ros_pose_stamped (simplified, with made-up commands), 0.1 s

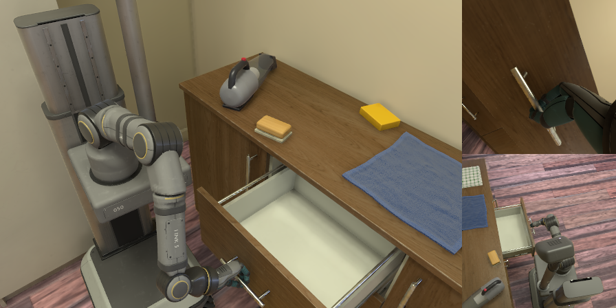R 497 154 667, 25 40 -88, -9 92 39, 0, tips 14 36 103, 19 44 106, 6 39 104. Camera 900 -141 1534, -64 41 -65, 55 84 -1
pose: {position: {x: 0.4967, y: 0.1535, z: 0.6668}, orientation: {x: -0.016, y: 0.970, z: 0.203, w: 0.134}}
gripper: {position: 0.0000}
thumb: {thumb_x: 0.0144, thumb_y: 0.0355, thumb_z: 0.1034}
index: {index_x: 0.0185, index_y: 0.0437, index_z: 0.1058}
middle: {middle_x: 0.0062, middle_y: 0.0387, middle_z: 0.1042}

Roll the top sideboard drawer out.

pose: {position: {x: 0.4956, y: 0.1525, z: 0.6693}, orientation: {x: -0.016, y: 0.970, z: 0.203, w: 0.134}}
gripper: {position: 0.0004}
thumb: {thumb_x: 0.0134, thumb_y: 0.0345, thumb_z: 0.1034}
index: {index_x: 0.0175, index_y: 0.0447, index_z: 0.1058}
middle: {middle_x: 0.0062, middle_y: 0.0407, middle_z: 0.1042}
